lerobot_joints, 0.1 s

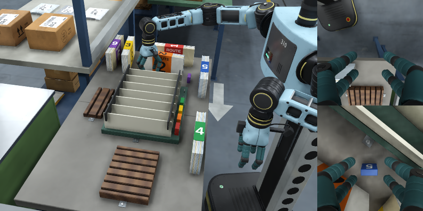R joints 68 51 -71 67 82 -86 -7, 546 -362 44, -4 9 -100, 93 36 0, 48, tips 19 -32 131, 19 32 131, -19 33 131, -19 -32 131. L joints 75 100 -66 138 -82 94 114, 309 343 182, 0 0 -100, 25 97 0, 43, tips 19 30 131, 19 -30 131, -19 -29 131, -19 30 132. Torso joints 735. Base. Camera 625 881 811, -8 -78 -62, -100 8 2
{"right_j1.pos": 67.5, "right_j2.pos": 51.0, "right_j3.pos": -71.1, "right_j4.pos": 67.3, "right_j5.pos": 82.3, "right_j6.pos": -86.3, "right_j7.pos": -6.9, "right_grip.pos": 43, "right_thumb_x.pos": 18.6, "right_thumb_y.pos": -32.4, "right_thumb_z.pos": 131.2, "right_index_x.pos": 18.6, "right_index_y.pos": 32.0, "right_index_z.pos": 131.0, "right_middle_x.pos": -18.6, "right_middle_y.pos": 32.5, "right_middle_z.pos": 131.0, "right_ring_x.pos": -18.6, "right_ring_y.pos": -32.4, "right_ring_z.pos": 131.2, "left_j1.pos": 75.4, "left_j2.pos": 99.8, "left_j3.pos": -66.5, "left_j4.pos": 137.8, "left_j5.pos": -81.6, "left_j6.pos": 94.2, "left_j7.pos": 114.2, "left_grip.pos": 39, "left_thumb_x.pos": 18.5, "left_thumb_y.pos": 29.5, "left_thumb_z.pos": 131.3, "left_index_x.pos": 18.6, "left_index_y.pos": -29.7, "left_index_z.pos": 130.9, "left_middle_x.pos": -18.6, "left_middle_y.pos": -29.4, "left_middle_z.pos": 131.3, "left_ring_x.pos": -18.6, "left_ring_y.pos": 29.9, "left_ring_z.pos": 131.5, "t1.pos": 735.4, "forward.pos": 0.0, "left.pos": 0.0, "turn_left.pos": 0.0}

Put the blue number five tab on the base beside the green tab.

{"right_j1.pos": 65.3, "right_j2.pos": 50.6, "right_j3.pos": -71.4, "right_j4.pos": 66.4, "right_j5.pos": 81.8, "right_j6.pos": -83.8, "right_j7.pos": -7.5, "right_grip.pos": 44, "right_thumb_x.pos": 18.6, "right_thumb_y.pos": -32.6, "right_thumb_z.pos": 131.2, "right_index_x.pos": 18.6, "right_index_y.pos": 32.3, "right_index_z.pos": 131.0, "right_middle_x.pos": -18.6, "right_middle_y.pos": 32.9, "right_middle_z.pos": 131.4, "right_ring_x.pos": -18.6, "right_ring_y.pos": -32.7, "right_ring_z.pos": 131.2, "left_j1.pos": 75.4, "left_j2.pos": 99.7, "left_j3.pos": -66.5, "left_j4.pos": 137.8, "left_j5.pos": -81.6, "left_j6.pos": 94.2, "left_j7.pos": 114.2, "left_grip.pos": 39, "left_thumb_x.pos": 18.5, "left_thumb_y.pos": 29.7, "left_thumb_z.pos": 131.3, "left_index_x.pos": 18.6, "left_index_y.pos": -30.3, "left_index_z.pos": 130.9, "left_middle_x.pos": -18.6, "left_middle_y.pos": -29.4, "left_middle_z.pos": 131.3, "left_ring_x.pos": -18.6, "left_ring_y.pos": 30.0, "left_ring_z.pos": 131.5, "t1.pos": 735.4, "forward.pos": 0.1, "left.pos": 0.0, "turn_left.pos": 0.0}
